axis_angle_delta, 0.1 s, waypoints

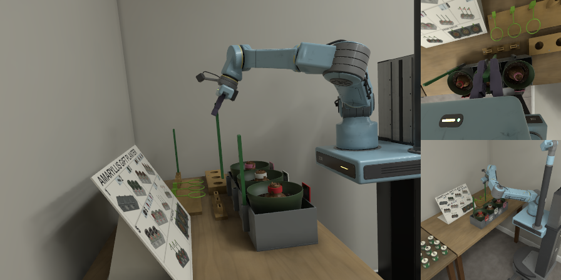R 614 118 344, 50 0 -86, 1 -100 1, 8. Base. Camera 684 1058 369, -5 -99 -12, -99 6 -9

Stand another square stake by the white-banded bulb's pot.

position: -2.7 5.1 -0.5; rotation: -0.90 -0.08 -0.44 1.5; gripper: 0.0
base: 0.0 0.1 0.0
